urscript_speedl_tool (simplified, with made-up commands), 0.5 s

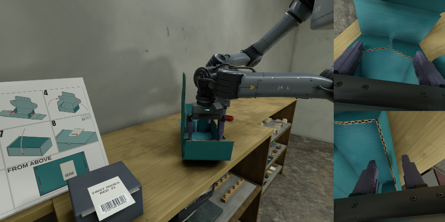R 216 259 720, -14 97 -22, 99 12 -8, 46. L 133 256 553, 2 100 1, -100 1 6, 94. Base. Camera 349, 0 28 96, 100 1 0

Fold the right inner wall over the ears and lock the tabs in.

right: speedl(in_tool([0.131, -0.081, -0.136, 0.58, 0.07, 1.31]), a=5)
right: rq_move(120)
left: speedl(in_tool([0.000, 0.000, 0.000, 0.00, 0.00, 0.00]), a=5)
left: rq_move(0)
set_base([0.000, 0.000, 0.000])
